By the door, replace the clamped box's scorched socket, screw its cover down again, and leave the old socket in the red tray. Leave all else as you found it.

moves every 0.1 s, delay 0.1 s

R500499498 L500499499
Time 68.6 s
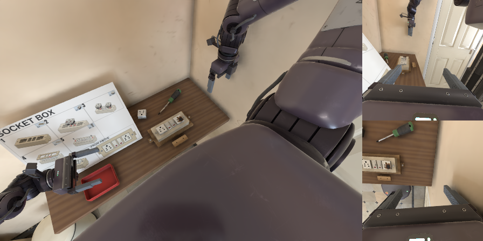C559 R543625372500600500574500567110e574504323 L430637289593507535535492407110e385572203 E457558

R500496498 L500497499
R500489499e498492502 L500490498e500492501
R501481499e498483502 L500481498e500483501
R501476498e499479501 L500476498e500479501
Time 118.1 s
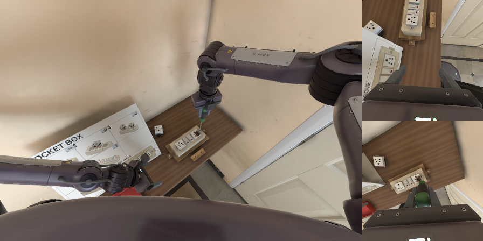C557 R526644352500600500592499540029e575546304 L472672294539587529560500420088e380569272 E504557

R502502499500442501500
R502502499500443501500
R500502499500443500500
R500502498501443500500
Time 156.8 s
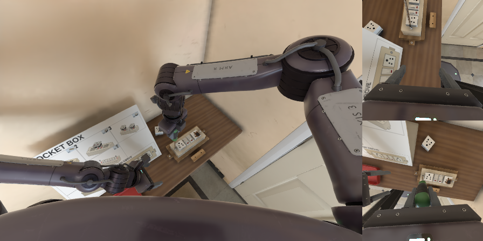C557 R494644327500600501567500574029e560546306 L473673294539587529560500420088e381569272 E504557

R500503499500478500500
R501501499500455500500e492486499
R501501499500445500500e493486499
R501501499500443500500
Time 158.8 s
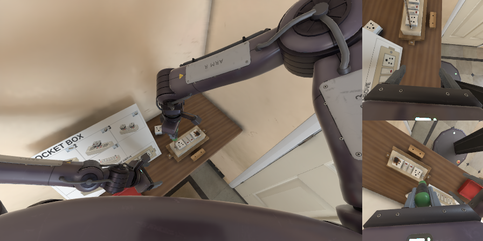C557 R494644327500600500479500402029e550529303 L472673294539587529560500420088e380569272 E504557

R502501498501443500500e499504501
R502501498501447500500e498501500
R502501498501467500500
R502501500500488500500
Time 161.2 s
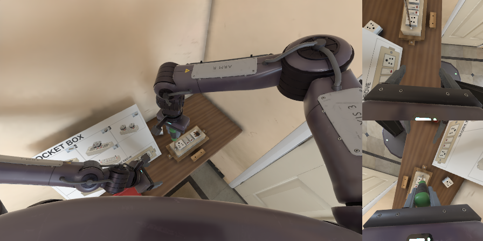C557 R494643327500600500419500558029e559546306 L472673294539587529560500420088e381569272 E504557

R502499499500556501500e500499500
R501499498500556500500e499500500 Le501500501
R501499499500556500500e498502500
R500500498500556500500e497500500
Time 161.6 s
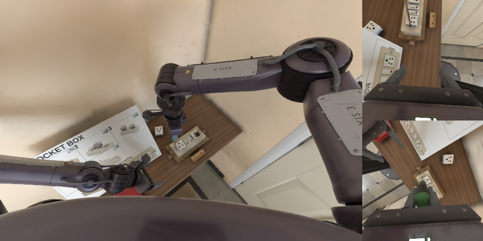C557 R494644327500600500491500600029e559547306 L472674294539587529560500420088e381570272 E504557

R501498499500557501500e498498499
R502500498500553501500e500499500
R501502498500532500500
R501505499500507500500
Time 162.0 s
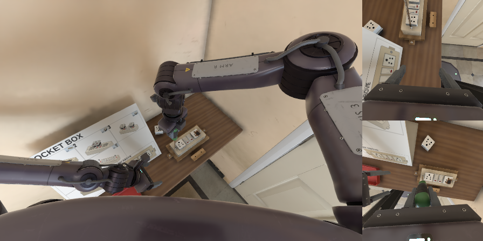C557 R494643327500600500568500573029e560545306 L472673294539587529560500420088e381569272 E504557

R502505499500477500500
R501501499500453500500
R501501500500443500500
R501501498501441500500
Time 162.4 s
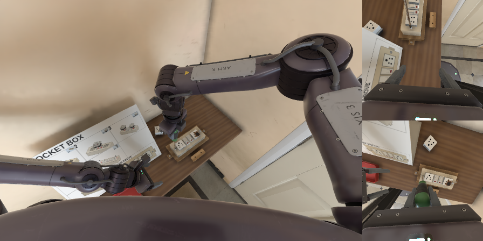C557 R494645327500600500556500583029e558545306 L472674294539587529560500420088e381570272 E504557

R501501498501441500500
R501501498501440500500e489483497
R501501499500440500500
R501501499500440500500
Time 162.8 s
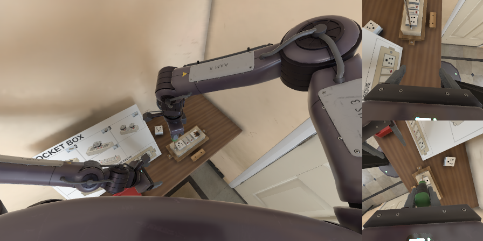C557 R494645327500600500461500592029e555537305 L472673294539587529560500420088e380569272 E504557

R501501497501440500500e485482495
R501501497501440500500e486485495
R501501499500440500500e493496498
R502501499500440500500e498501500
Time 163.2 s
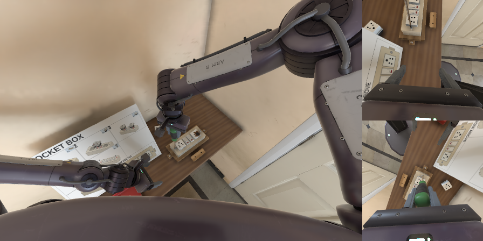C557 R494644327500600501404499528029e550529303 L472673295539587529560500420088e380569272 E504557

R502501499500441500500e497501500
R502501499500441500500e497501500
R502501498501440500500e499504501
R502501498501440500500e498504501
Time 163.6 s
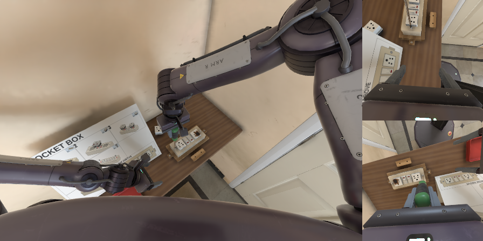C557 R494644328499600500418499443029e550528303 L472673295539587529560500420088e380569272 E504557

R500501499500441499500e498504501
R500501499500441499500e498504501
R502501498501440500500e500504501
R502501498501440500500e499500500
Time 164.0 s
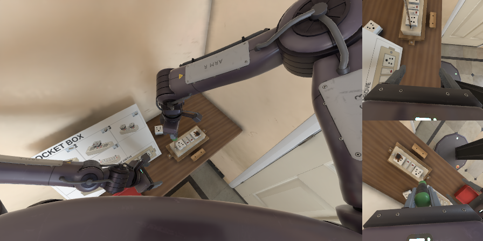C557 R494644328500600500492500400029e550530303 L472673294539587529560500420088e381569272 E504557

R502501499500441500500e498501500
R502501499500445500500e497502500
R502501500500465500500
hold
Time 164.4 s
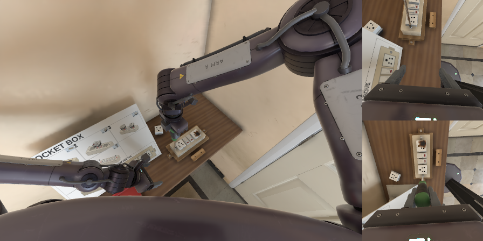C557 R494644327499600500571500430029e550529303 L472673294539587529560500420088e380569272 E504557

R501501499
hold
R501500499
R501497499
